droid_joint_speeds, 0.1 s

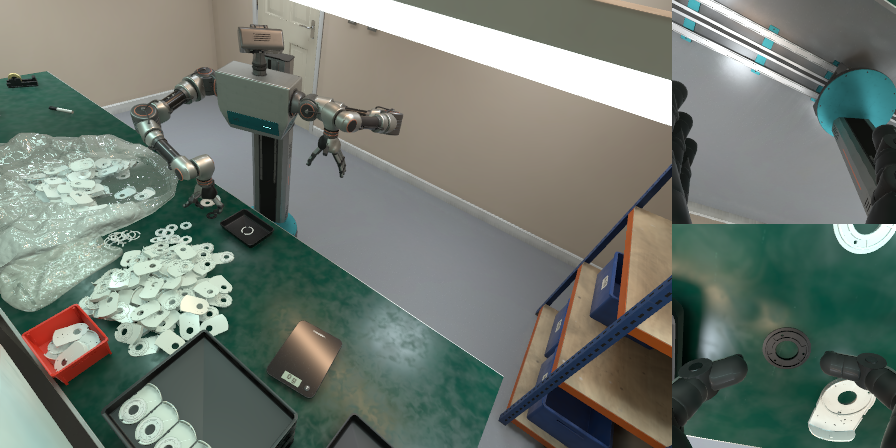R joints 82 15 -97 79 -96 79 -24, 542 -23 796, 0 0 -100, -3 -100 0, 47, tips 0 -34 131, 23 100 132, 0 31 131, -23 102 130. L joints 5 94 14 122 -77 104 -56, 344 428 1039, 0 0 -100, 0 -100 0, 126, tips 0 76 145, 23 -74 147, 0 -74 147, -23 -74 147. Torso joints 635. Base. Camera 1559 676 1833, -74 -10 -66, -25 96 14

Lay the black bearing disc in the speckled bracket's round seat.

[0.00, -0.01, 0.00, -0.01, 0.00, 0.00, 0.00, 0.61, 0.000, 0.000, 0.000, 0.000, -0.010, 0.016, 0.000, 0.000, 0.000, 0.000, 0.000, 0.000, 0.00, 0.00, 0.00, -0.01, 0.00, 0.00, -0.01, 0.00, 0.000, 0.000, 0.000, 0.000, 0.000, 0.000, 0.000, 0.000, 0.000, 0.000, 0.000, 0.000, 0.000, 0.000, 0.000, 0.00]
